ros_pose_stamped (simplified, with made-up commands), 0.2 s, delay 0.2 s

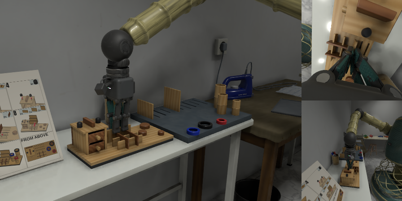R 643 229 60, -1 0 -100, 99 -12 -1, 4. Camera 20 766 377, 65 -70 -28, -73 -68 2
pose: {position: {x: 0.6426, y: 0.2286, z: 0.0600}, orientation: {x: -0.747, y: -0.665, z: 0.003, w: 0.002}}
gripper: {position: 0.0039}

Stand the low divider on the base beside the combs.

pose: {position: {x: 0.6425, y: 0.2286, z: 0.0518}, orientation: {x: -0.747, y: -0.664, z: 0.003, w: 0.000}}
gripper: {position: 0.0000}
